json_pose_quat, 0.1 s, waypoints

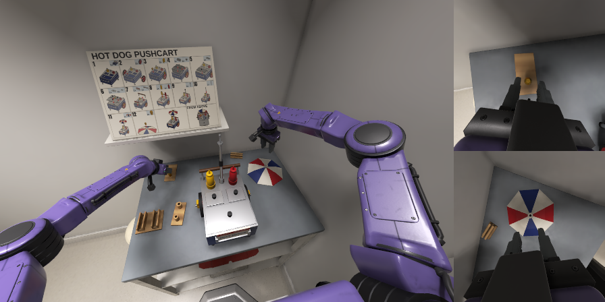R 647 -336 206, 11 -19 -98, -87 -49 0, 37. L 718 197 78, 55 -21 -81, -36 -93 0, 36. Base. Head -12 43. Camera 131 -17 715, 71 -15 -68, -21 -98 0
{"right": {"position": [0.647, -0.336, 0.206], "rotation": [0.056, 0.859, -0.500, 0.094], "gripper": 0.037}, "left": {"position": [0.718, 0.197, 0.078], "rotation": [0.056, 0.936, -0.173, 0.303], "gripper": 0.036}, "base": [0.000, 0.000, 0.000], "head": [-0.209, 0.751]}

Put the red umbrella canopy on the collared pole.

{"right": {"position": [0.653, -0.350, 0.143], "rotation": [0.054, 0.854, -0.508, 0.094]}, "left": {"position": [0.718, 0.196, 0.077], "rotation": [0.058, 0.935, -0.180, 0.301]}, "head": [-0.216, 0.751]}
